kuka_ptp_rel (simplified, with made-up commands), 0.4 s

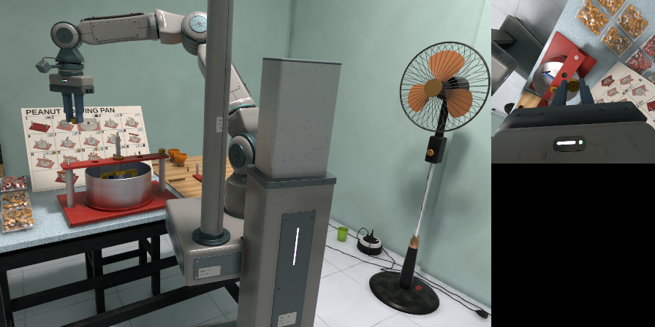R joints -19 35 63 84 -32 80 -60, 328 453 287, 0 -1 -100, 59 81 -1, 22. Torso joints 401. Base. Camera -785 361 489, 89 -36 -29, -35 -93 7

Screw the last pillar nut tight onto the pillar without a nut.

PTP_REL {A1 -3.90, A2 4.38, A3 -2.75, A4 4.18, A5 -4.41, A6 -7.18, A7 0.49}
GRIP(0.5)
